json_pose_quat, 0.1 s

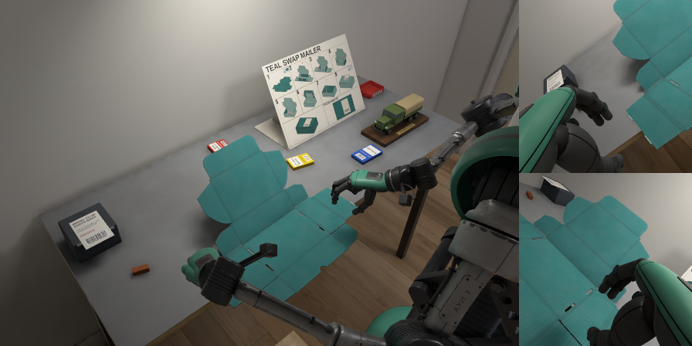R 361 49 95, 31 19 -93, 91 23 35, 47, tips 15 16 124, 24 78 125, 6 78 125, -10 40 66, -21 39 60. L 432 480 154, 5 -16 -99, -95 31 -10, 47, tips 15 -16 124, 24 -78 125, 7 -78 126, -10 -40 66, -21 -39 59. Base. Camera 24 837 919, 48 -59 -65, -77 -63 0
{"right": {"position": [0.361, 0.049, 0.095], "rotation": [0.067, 0.595, 0.782, 0.171], "gripper": 0.047, "thumb": [0.015, 0.016, 0.124], "index": [0.024, 0.078, 0.125], "middle": [0.006, 0.078, 0.125], "ring": [-0.010, 0.040, 0.066], "little": [-0.021, 0.039, 0.060]}, "left": {"position": [0.432, 0.480, 0.154], "rotation": [0.025, 0.582, -0.809, 0.079], "gripper": 0.047, "thumb": [0.015, -0.016, 0.124], "index": [0.024, -0.078, 0.125], "middle": [0.007, -0.078, 0.126], "ring": [-0.010, -0.040, 0.066], "little": [-0.021, -0.039, 0.059]}, "base": [0.000, 0.000, 0.000]}

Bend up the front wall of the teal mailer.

{"right": {"position": [0.363, 0.049, 0.094], "rotation": [0.066, 0.595, 0.782, 0.171], "index": [0.024, 0.077, 0.125], "ring": [-0.010, 0.041, 0.066]}, "left": {"position": [0.435, 0.480, 0.152], "rotation": [0.026, 0.583, -0.809, 0.078], "thumb": [0.015, -0.015, 0.124], "ring": [-0.010, -0.040, 0.067]}, "base": [-0.012, -0.005, 0.055]}
